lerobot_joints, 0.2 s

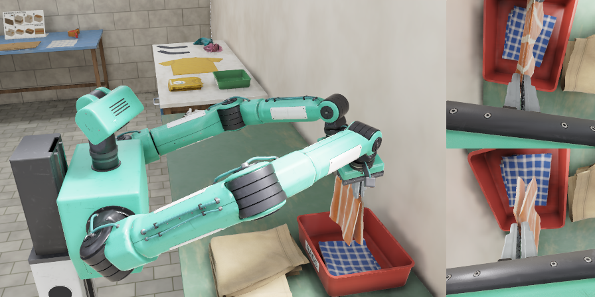R joints 125 20 -124 66 -46 70 123, 747 -123 307, 18 25 -95, -98 2 -18, 4. L joints 105 7 -84 54 96 -92 -44, 747 -6 306, 16 -15 -98, -98 3 -17, 4. Torso joints 548. Base. Camera 239 -1081 968, 12 89 -45, 99 -15 -3
{"right_j1.pos": 124.5, "right_j2.pos": 20.1, "right_j3.pos": -123.6, "right_j4.pos": 65.6, "right_j5.pos": -46.4, "right_j6.pos": 70.2, "right_j7.pos": 123.4, "right_grip.pos": 4, "left_j1.pos": 104.9, "left_j2.pos": 7.3, "left_j3.pos": -83.6, "left_j4.pos": 54.0, "left_j5.pos": 95.8, "left_j6.pos": -92.2, "left_j7.pos": -44.2, "left_grip.pos": 3, "t1.pos": 548.0, "forward.pos": 0.0, "left.pos": 0.0, "turn_left.pos": 0.0}

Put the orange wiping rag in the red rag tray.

{"right_j1.pos": 124.6, "right_j2.pos": 20.0, "right_j3.pos": -123.8, "right_j4.pos": 65.6, "right_j5.pos": -46.7, "right_j6.pos": 70.4, "right_j7.pos": 123.5, "right_grip.pos": 1, "left_j1.pos": 104.9, "left_j2.pos": 7.4, "left_j3.pos": -83.8, "left_j4.pos": 54.1, "left_j5.pos": 95.6, "left_j6.pos": -92.4, "left_j7.pos": -44.1, "left_grip.pos": 2, "t1.pos": 548.0, "forward.pos": 0.8, "left.pos": -16.5, "turn_left.pos": -0.1}
